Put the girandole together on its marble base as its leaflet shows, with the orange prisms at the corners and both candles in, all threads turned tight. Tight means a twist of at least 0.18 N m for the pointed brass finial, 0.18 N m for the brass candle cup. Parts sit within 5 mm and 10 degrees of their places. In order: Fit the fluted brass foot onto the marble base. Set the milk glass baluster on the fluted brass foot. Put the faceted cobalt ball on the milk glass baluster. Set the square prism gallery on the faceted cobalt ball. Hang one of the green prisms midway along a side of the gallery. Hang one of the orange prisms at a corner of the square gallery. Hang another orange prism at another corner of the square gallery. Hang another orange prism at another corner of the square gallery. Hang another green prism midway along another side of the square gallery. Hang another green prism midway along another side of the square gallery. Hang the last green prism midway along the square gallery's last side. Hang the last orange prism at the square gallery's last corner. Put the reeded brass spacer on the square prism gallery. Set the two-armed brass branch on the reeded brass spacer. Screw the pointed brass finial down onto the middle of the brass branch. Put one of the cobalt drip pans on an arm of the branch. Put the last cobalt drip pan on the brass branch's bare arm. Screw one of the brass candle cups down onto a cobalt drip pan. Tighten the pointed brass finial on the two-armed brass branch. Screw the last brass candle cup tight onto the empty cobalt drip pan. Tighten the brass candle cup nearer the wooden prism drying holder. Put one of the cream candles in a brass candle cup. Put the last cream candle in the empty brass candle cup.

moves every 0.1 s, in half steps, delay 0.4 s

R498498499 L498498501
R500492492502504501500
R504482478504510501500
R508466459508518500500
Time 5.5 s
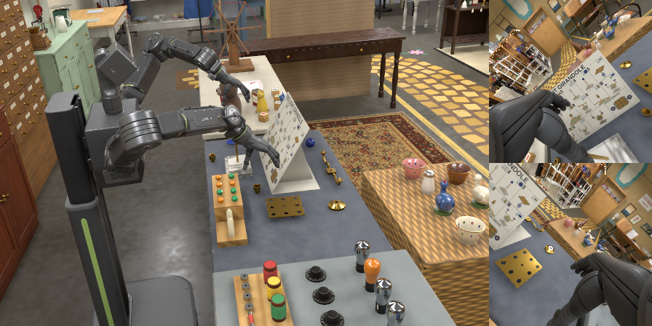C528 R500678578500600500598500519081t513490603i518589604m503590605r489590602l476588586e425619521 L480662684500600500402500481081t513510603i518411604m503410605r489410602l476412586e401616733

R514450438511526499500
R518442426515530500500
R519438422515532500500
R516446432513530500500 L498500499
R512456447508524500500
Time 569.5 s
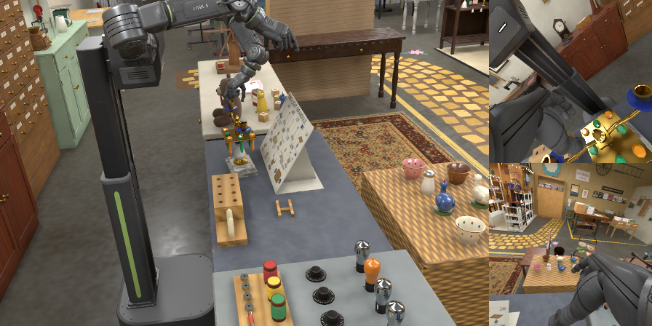C528 R520588586517587545594500465053t512495604i512584605m505537562r492534555l482533550e421558544 L480666698500600501597500526038t513486604i520435605m505436605r492466556l482468550e469583750

L506540466
L500528487
hold
L498504501499498498500
hold
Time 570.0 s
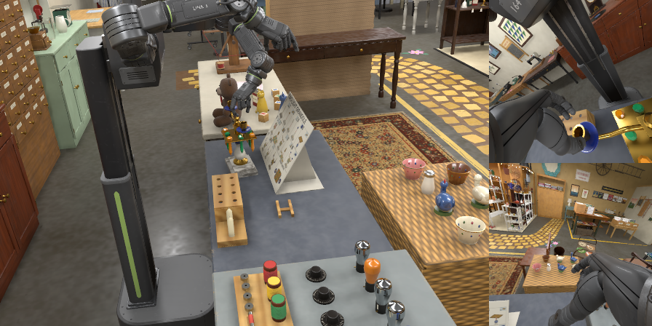C528 R520588586517587545594500465053t512495604i512584605m505537562r492534555l482533550e421558544 L486669671499600501583500555038t513486604i520435605m505436605r492466556l482468550e474591738

L498500501
hold
hold
L498510499t500498500i500501500m500501500
L497520497t500492499i500504499m500503499r500500499l500499499e500526492
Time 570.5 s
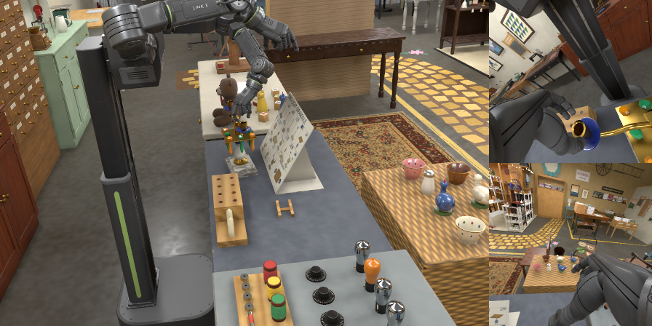C528 R520588586517587545594500465053t512495604i512584605m505537562r492534555l482533550e421558544 L486673670500600500582500557038t513486604i520435605m505436605r492466556l482468550e474594736

L497528497t500497500i500502500m500501500r500499500e498536493
L497528497t500492499i499504500m500504500r500500499e498538493
L498526499t500503501i500499501m500500501r500500501l501500500
L498522501i500499500
hold
hold
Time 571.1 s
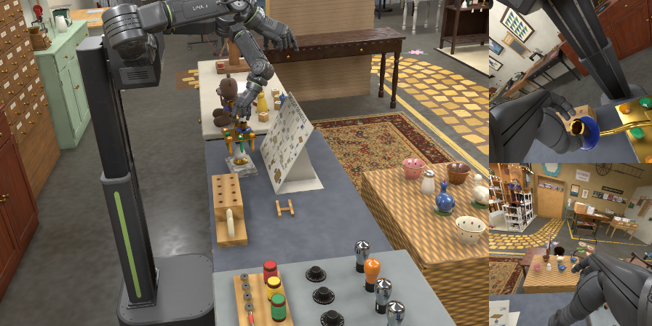C528 R520588586517587545594500465053t512495604i512584605m505537562r492534555l482533550e421558544 L486676669500600500582500558031t513481604i520438605m505437604r492466555l482467550e474597736

hold
hold
Lt500496500i500503500m500503500
Lt500494500i500505500m500505500
L497500503t500494500m500505500
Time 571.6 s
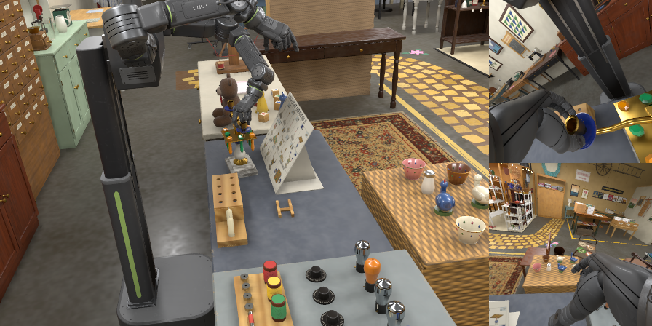C528 R520588586517587545594500465053t512495604i512584605m505537562r492534555l482533550e421558544 L486680669500600500582500558034t513484605i520437605m505438605r492466556l482467550e473601735

Lt500497500i500505500m500505500
Lt500500499i500505500m500505500
Lt500498499i500501500m500501500
Lt501485497i499504499m500505498r500500499
Lt502474492i499509497m500510496r500500497l500500498
Lt504467487i498514495m499514493
Lm499515493l500500498
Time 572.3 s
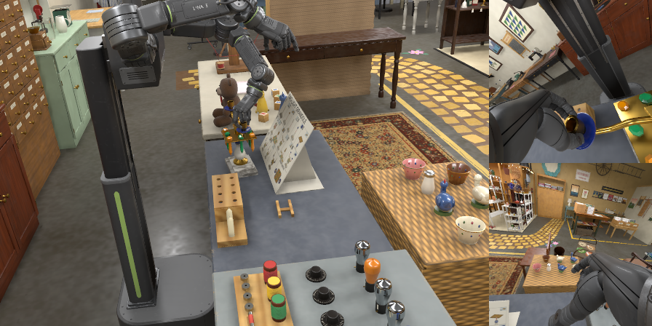C528 R520588586517587545594500465053t512495604i512584605m505537562r492534555l482533550e421558544 L486680669500600500582500558025t513481605i520443606m505443606r492466556l482467550e473601736

Li498515495m499516493r500500498l500500498
Lr500500498
Lt503469487r500500498l501500498
hold
L498498501500502500500r500500498l500499498
L498498501500514500500
L498498501500528500500
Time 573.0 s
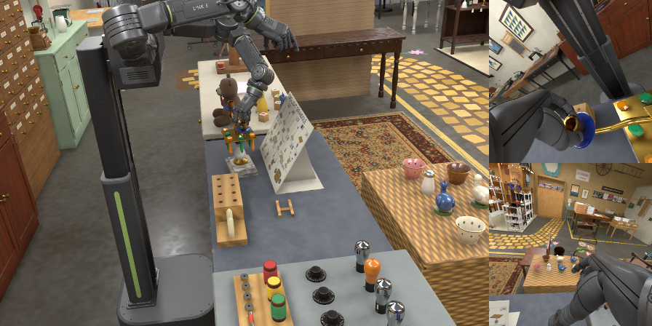C528 R520588586517587545594500465053t512495604i512584605m505537562r492534555l482533550e421558544 L486680669500600500582500558021t513478605i520444605m504444605r492467551l482467546e473601736

L498498501500538500500m500515494r500499498l500499498
L498498501500540500500
L498498501500530500500
L497498503
Lt498469487m501513494r500499499
hold
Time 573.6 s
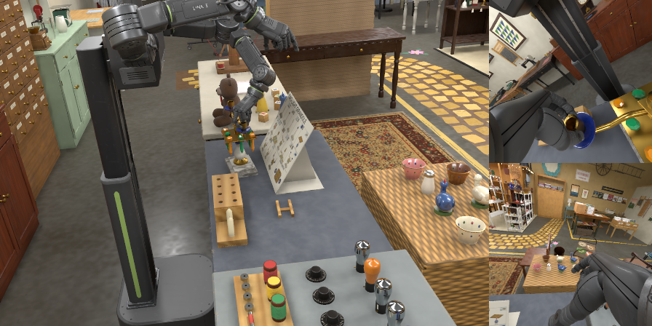C528 R520588586517587545594500465053t512495604i512584605m505537562r492534555l482533550e421558544 L486680669500600500589500545021t515478605i520444605m504445605r492466549l482465543e474602733

hold
Lt496469487r499499500
L496498505500502500500
L496498505500508500500
L496498505500514500500
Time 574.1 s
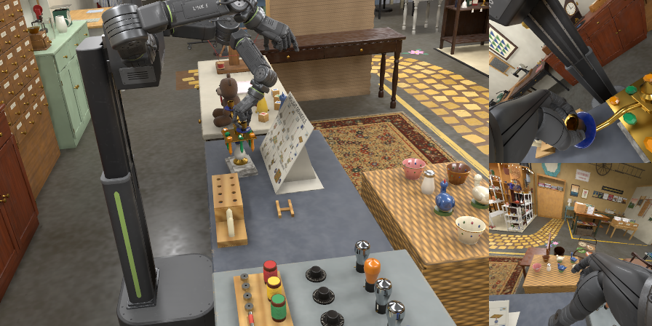C528 R520588586517587545594500465053t512495604i512584605m505537562r492534555l482533550e421558544 L486680668500600500593500536021t517478605i520444605m505445605r492465547l482465543e474602730

L496498505500520500500e505496476
L496498505500520500500
L496498505500516500500t495469487
hold
hold
hold
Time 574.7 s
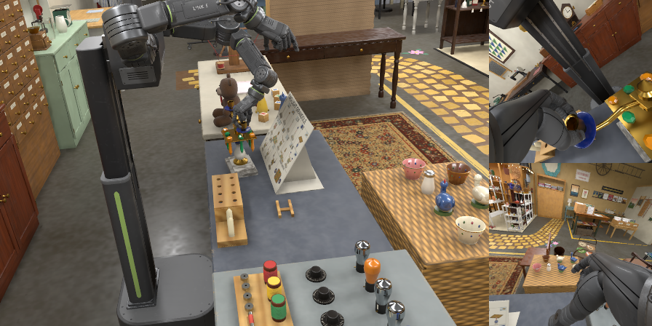C528 R520588586517587545594500465053t512495604i512584605m505537562r492534555l482533550e421558544 L486680668500600500595500531021t516478605i520444605m505445605r491464547l482465543e474602729

Lt494469486
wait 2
L496498505501508498500t493469487
L496498505501512498500
L496498505500516500500
L496498505500516500500
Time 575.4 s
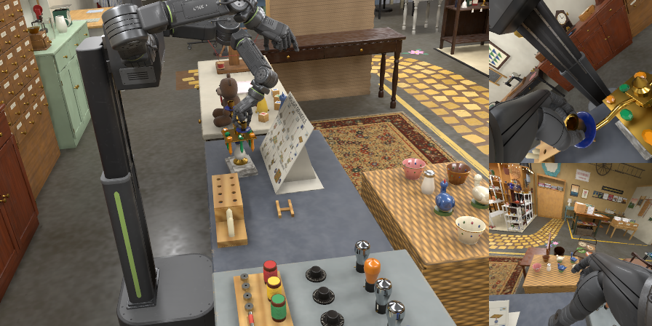C528 R520588586517587545594500465053t512495604i512584605m505537562r492534555l482533550e421558544 L486680668500600500597500525021t516478604i520444605m505445605r491464547l482465543e475602727

hold
hold
Lt492469486
hold
hold
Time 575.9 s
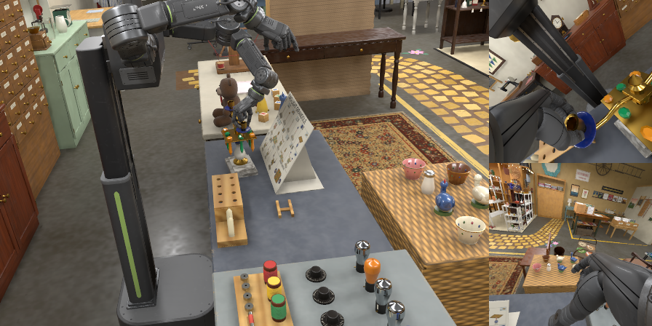C528 R520588586517587545594500465053t512495604i512584605m505537562r492534555l482533550e421558544 L486680668500600499598500519021t515478605i520444605m505445605r491464547l482465543e475602726

L498498506500508500500
L498498508500510500500t504473489i498516494
L500498508501512498500t516480492i498515495m499512495
L500498508501512498500t516486496e504492480
Li498510497e503492482
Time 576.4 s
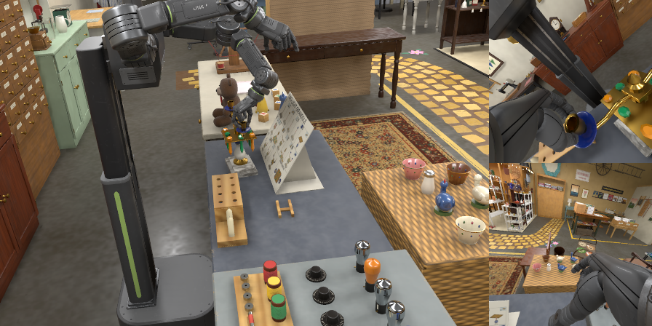C528 R520588586517587545594500465053t512495604i512584605m505537562r492534555l482533550e421558544 L486680668500600499599500517018t506476603i520444605m505446605r491464547l482465543e475602725

Lt512490497i498510497m498511495
L504502507t512490496i498511496m498512495
Lt512489495m499513494
Li498511495m500514493
Lm500514493
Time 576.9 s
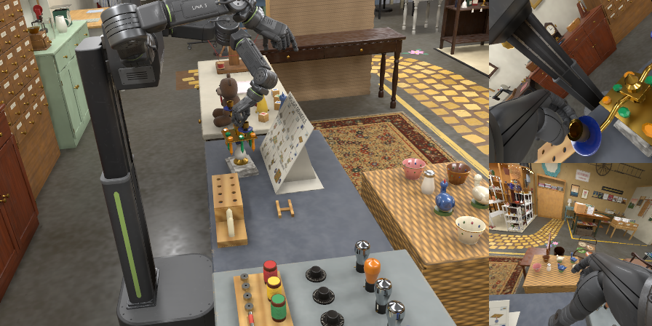C528 R519588586517587545594500465053t512495604i512584605m505537562r492534555l482533550e421558544 L485679668500600500600500510000t503454596i520453603m506452603r491464547l482465543e475601723

L502502507t512488495i497511496
L499502502
L495502496t513487494
L493500489i498511495m503515493
L492496485t513486493
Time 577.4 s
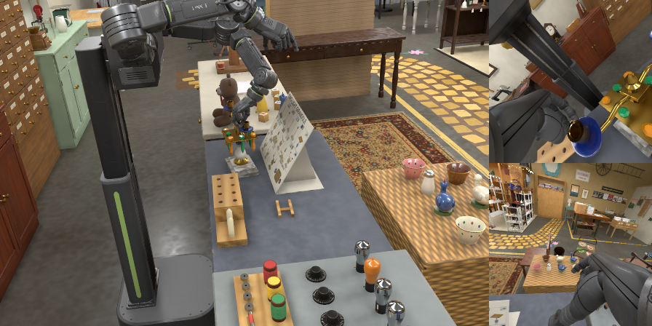C528 R519588586517587545594500465053t512495604i512584605m505537562r492534555l482533550e421558544 L485679668500600500600500509000t502455597i520455603m501452605r491464547l482465543e475601723

L494486484i498511495m501516492
L494474486t509486492
L495460490t509486492i497509496m496517491
L497452497e506468502
Re501494502 L499462502t509487493i498504498
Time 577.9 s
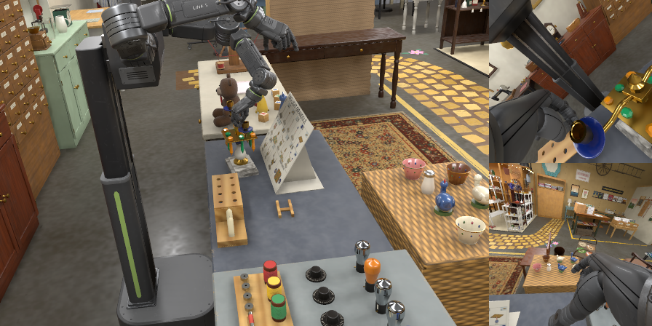C528 R520588587517587545594500465053t512495604i512584605m505537562r492534555l482533550e421558544 L484679667500600500600500509000t507454598i520458603m509452606r491464547l482465543e475601722

L497478503t509486492i499501499m499518490
hold
L496496501i500501500
Lt508492497i501498502m497514493r500499498l500499499
Lt507500500i502494503m497509496
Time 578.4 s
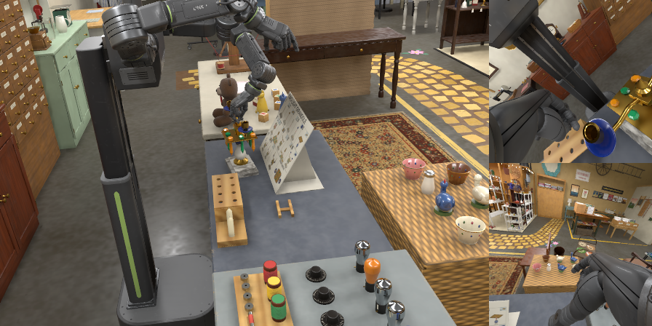C528 R520588586517587545594500465053t512495604i512584605m505537562r492534555l482533550e421558544 L484672665500600500600500509000t506454598i517466600m505451606r491464547l482465543e476597722

Lt506504502i502492503m498507497
Lt506510503i502489504m500502499r500501501l500501501
Lt504519504i501485503m500493500r500501503l501501503
Lt503524503i502482502m500488500r500502506l501503508
Lt501520502i500485501m500487500
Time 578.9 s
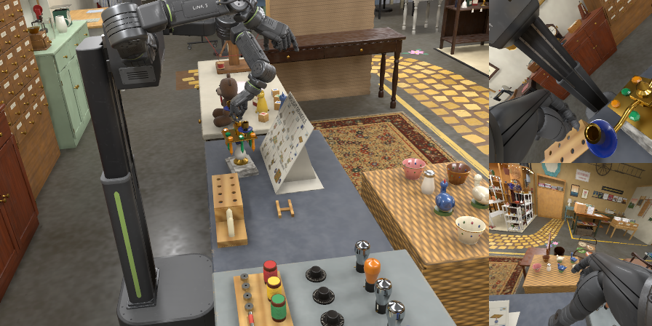C528 R520588586517587545594500465053t512495604i512584605m505537562r492534555l482533550e421557544 L484672665500600500600500509000t507455599i518464601m505451606r491464546l481464542e476596722

Lt501511501
Lr500500502
Lt500501501m500499499
L498496501r500500502
L498482501
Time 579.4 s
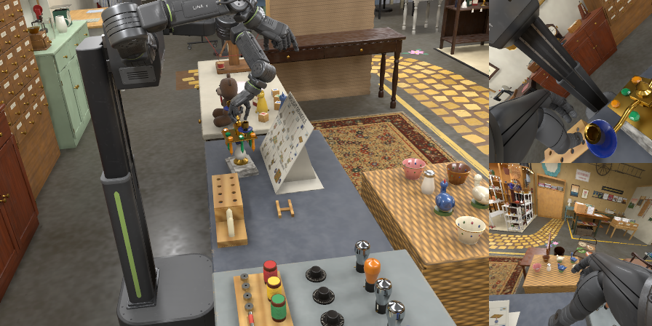C528 R520588586517587545594500465053t512495604i512584605m505537562r492534555l482533550e421557544 L484672665500600500600500509027t512481603i520441605m505440606r491466552l482467549e476596722

L498466501r500500502e502476501
L497458503e502460499
L497458503e503462497
L497470503
hold
hold
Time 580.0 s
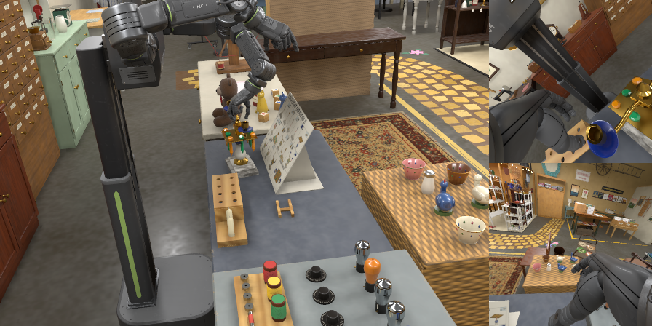C528 R520588586517587545594500465053t512495604i512584605m505537562r492534555l482533550e421557544 L484670665500600500600500509032t512483605i520439606m505439605r491466554l482467550e476594722

hold
L499498502
hold
hold
hold
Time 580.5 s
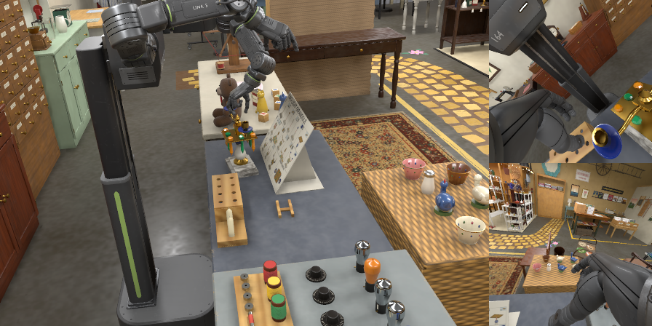C528 R520588586517587545594500465053t512495604i512584605m505537562r492534555l482533550e421558544 L484664665500600500600500509032t512483605i520439606m505439605r491466555l482467550e476589723

B501498494
B502496484
B502493472
B503490461
B504487451
B505485442
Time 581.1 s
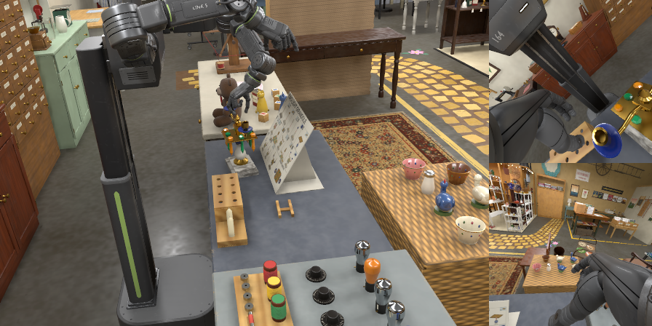C528 R519588586517587545593500464053t512495604i512584605m505537562r492534555l482533550e420558544 L484664664500600500600500509032t512483605i520439606m505439605r491466555l482467550e477589722

B506483434
B506481428
B506480425
B506480423
B507480422
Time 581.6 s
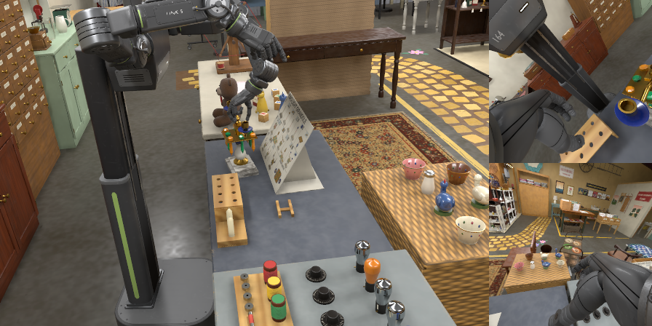C528 R508588560524587542587500450053t512495604i512584605m505537562r492534555l482533550e403558534 L485664643500600500600500493032t512483605i520439606m505439605r491466555l482467550e487589701

B507480423
B506481426
B505482431
L498498506 B505483438
B505486446
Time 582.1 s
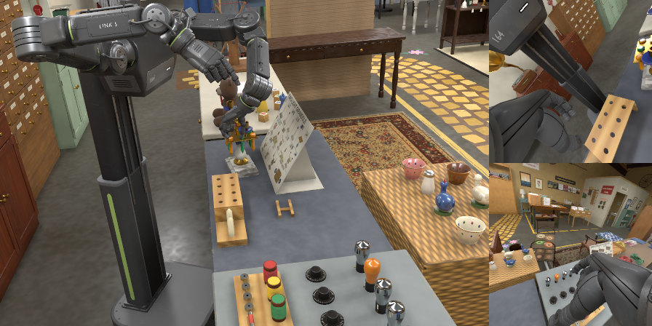C528 R481588523534587535571500430053t512495604i512584605m505537562r492534555l482533550e369558524 L480664609500600500595500468032t512483605i520439606m505439605r491466555l482467550e497589661

B504489455
B503491466
B502494477
B501497489
hold
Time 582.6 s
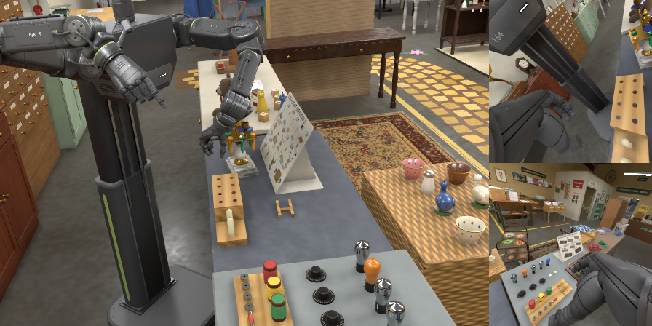C528 R441588492543587524549500413053t512495604i512584605m505537562r492534555l482533550e338558524 L464664575500600500582500443032t512483605i520439606m505439605r491466555l482467550e496589625

hold
hold
hold
hold
L503512503500490500500
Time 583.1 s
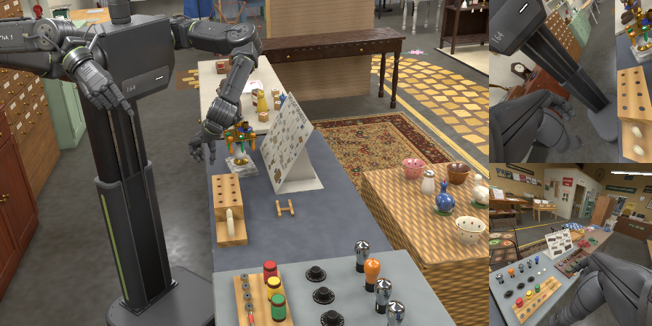C528 R429588486544587521542500409053t512495604i512584605m505537562r492534555l482533550e329557525 L459664567500600500578500437032t512483605i520439606m505439605r491466555l482467550e494589614

L508526507500476500500
L514548508500460500500
L521562508500446500500
L522576509498436499500
L524582509498430499500e530570555
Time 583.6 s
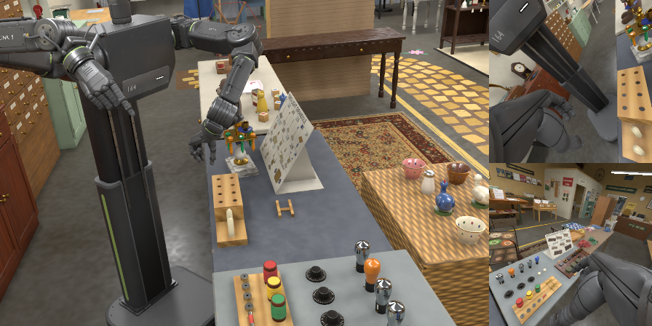C528 R430588486544587521542500409053t512495604i512584605m505537562r492534555l482533550e329558525 L459665567500600500578500438032t512483605i520439606m505439605r491466555l482467550e494589614

L526586510498426499500e529576563
L526588510500424500500
L528588510500424500500
L526588510498424499500
L526588510498424499500e509548547
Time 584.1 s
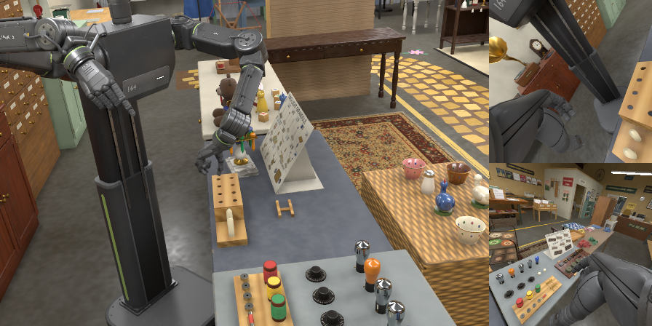C528 R430588486544587521542500409053t512495604i512584605m505537562r492534555l482533550e329558525 L463677568500600500595500469032t512483605i520439606m505438605r491466555l482467550e498598621

L526588510498424499500e505544541
L524584509498430499500e500542534
L522578509498436499500e498540529
L517568507498454499500
L509556505
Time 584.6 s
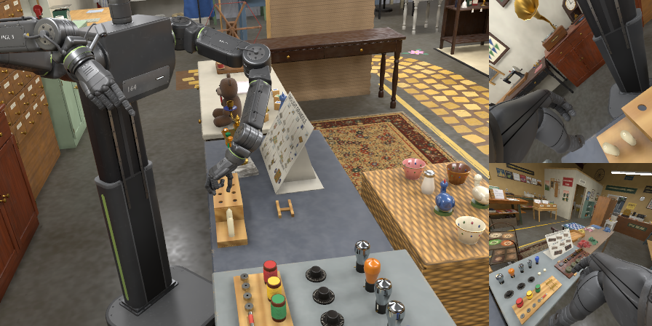C528 R430588486544587521542500409053t512495604i512584605m505537562r492534555l482533550e329558525 L468693569500600501599500516032t512483605i520439606m505438605r491466555l482467550e502610632

L505536504498488499500
hold
hold
hold
hold
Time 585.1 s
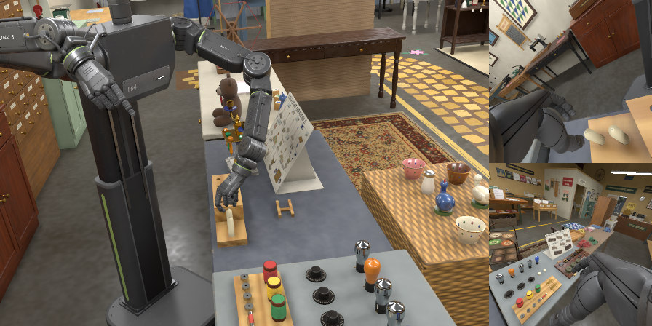C528 R430588486544587521542500409053t512495604i512584605m505537562r492534555l482533550e329558525 L472710570500600501583500556032t512483605i520439606m505438605r491466555l482467550e501618637

L499516502
L499532502
L498550501
L498558501
L498554501
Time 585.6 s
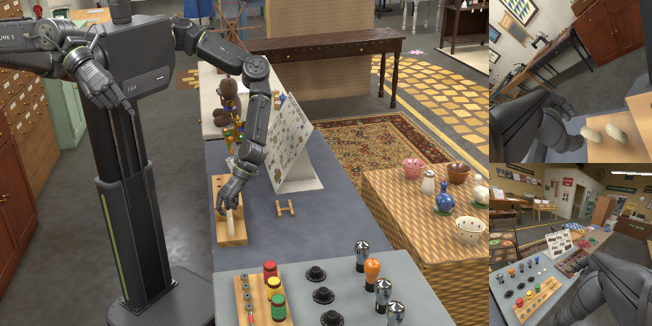C528 R430588486544587521542500409053t512495604i512584605m505537562r492534555l482533550e329558525 L472713570500600500582500558032t512483605i520439606m505438605r491466555l482467550e500620637

L499546502
L499528502
L499514504
hold
hold
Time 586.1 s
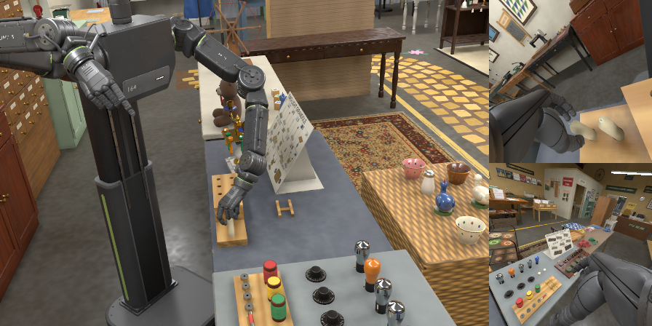C528 R430588486544587521542500409053t512495604i512584605m505537562r492534555l482533550e329558525 L472721570500600500582500558032t512483605i520439606m505438605r491466555l482467550e496628636

hold
Lt500497500i500504500m500502500
Lt500495500i500506500m500505500
Lt500495500i500506500
Lt500495500i500506500m500505500
Lt500495500i500506500m500505500
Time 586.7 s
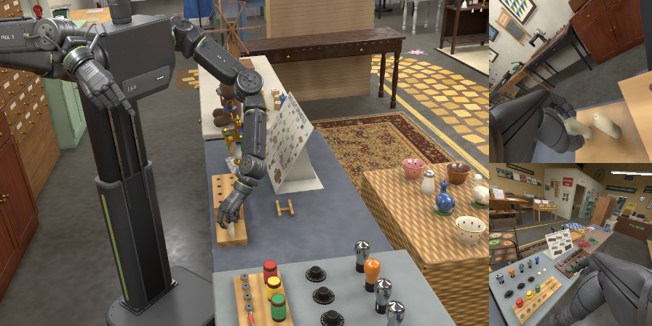C528 R430588486544587521542500409053t512495604i512584605m505537562r492534555l482533550e329558525 L472725570500600500582500558032t512483605i520439606m505439605r491466555l482467550e493631636

Lt500496500i500506500m500505500
Lm500505500
Lt500500499i500501499m500505500
Lt500497499i500503499m500501500
Lt501489497i499506498m500502498
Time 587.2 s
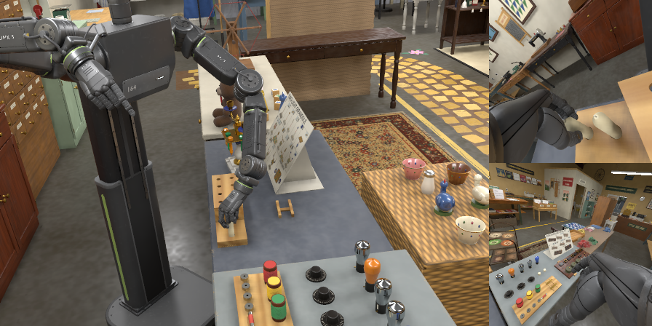C528 R430588486544587521542500409053t512495604i512584605m505537562r492534555l482533550e329558525 L472725570500600500582500558018t512476605i520447606m505445605r491466555l482467550e493631636

Lt502483495i499509497m500504497r500500498l500500498
Lt502482495i498509497m500506497l501500498
L499496502i498510497m499507497r500500498
L499478502r500500498l501500498e512478495
L499454502r500500498
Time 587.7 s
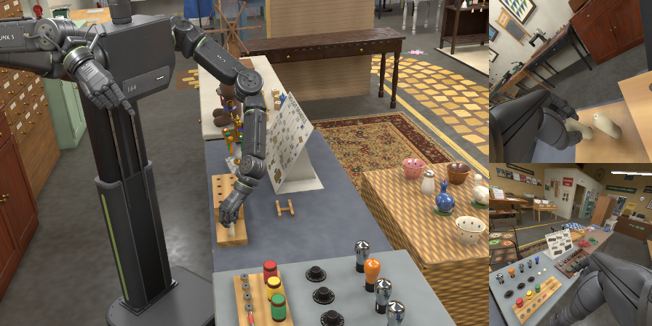C528 R430588486544587521542500409053t512495604i512584605m505537562r492534555l482533550e329558525 L472725570500600500582500558014t512476604i520450606m505448605r491466555l482467550e493631636

L501422502t502483494r500500498l500500498
L500400508m500507497r500500498l500500498
L505390533t503482494i498511496m500508497r500500498e559404528
L508392563r500500498l500500498
L512402593r500499498l500499498
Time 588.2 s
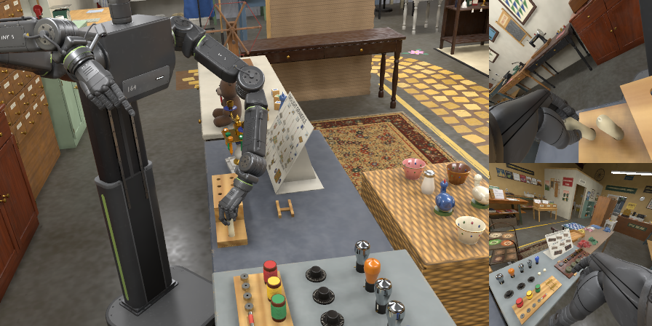C528 R430588486544587521542500409053t512495604i512584605m505537562r492534555l482533550e329558525 L472722570500600500582500558013t512474604i520450606m504449605r492466552l483467547e495629636

L514412615
L517420626
L518426630e527448640
L518428630t502482494r500499499l500499499e513464652
L517430632e497478664
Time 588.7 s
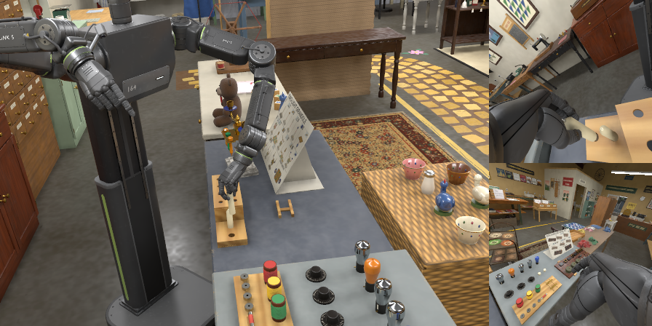C528 R430588486544587521543500409053t512495604i512584605m505537562r492534555l482533550e329558525 L474701579501600499582500558012t512474604i521450606m505449605r492466549l482466544e506610643

L519430633
L519430633
L519430633e451476665
L520430631e435480662
L520432631
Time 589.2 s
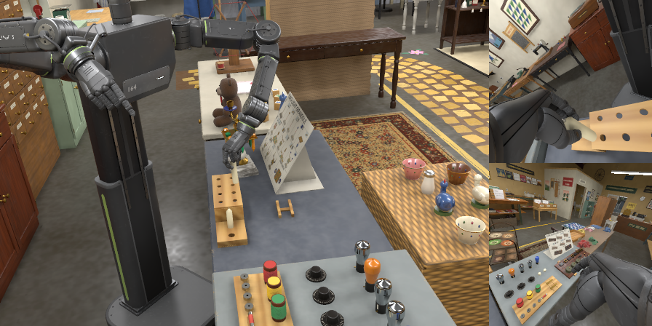C528 R430588486544587521543500409053t512495604i512584605m505537562r492534555l482533550e329558525 L478686604500600499581500558012t512474604i521450606m505449605r492464547l482465543e512599670

L519432633
L519432633
L519430633
L517430632
L518432630
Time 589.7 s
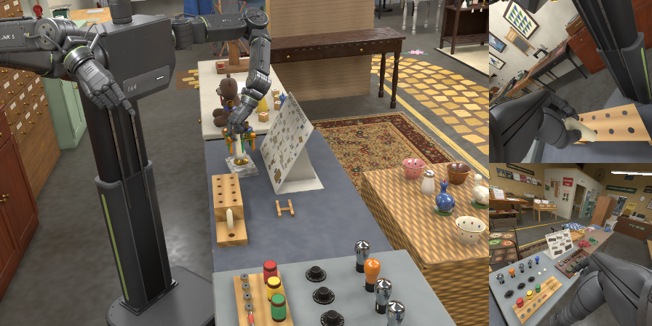C528 R430588486544587521543500409053t512495604i512584605m505537562r492534555l482533550e329558525 L482673630500600499581500558012t512474604i521450606m505449605r492464547l482465543e502594704

L517438626
L516448615t503482494i497512495e404480555
L512478587e443470531
L506506556e476466512
L504516528e496474499
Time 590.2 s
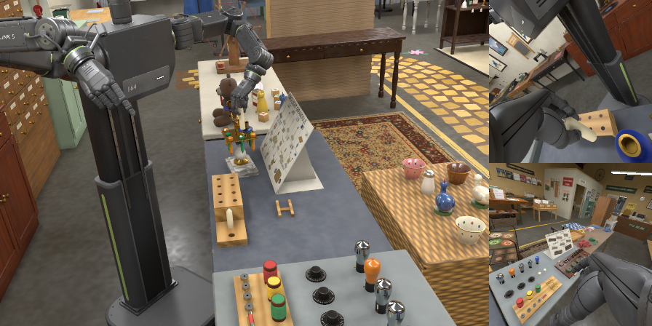C528 R430588486544587521543500409053t512495604i512584605m505537562r492534555l482533550e330558525 L485659656500600499581500558012t512474604i521450606m505449605r492464547l482465543e478593729

hold
hold
hold
hold
hold
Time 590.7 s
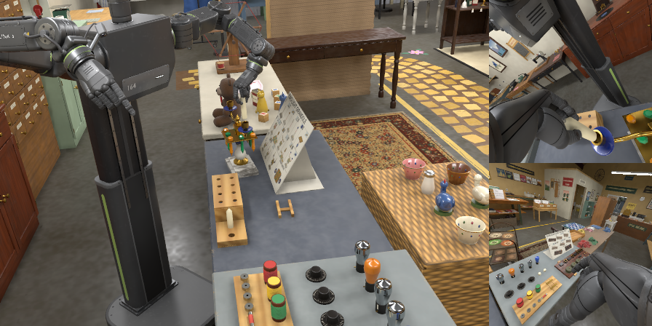C528 R430588486544587520543500409053t512495604i512584605m505537562r492534555l482533550e330557525 L487656669500600499582500558012t512474604i521451606m505449605r492464547l482465543e466588735

L498510501501500502500
L498518499501500504500
L498522499
L498520499
L498518499
L498514501
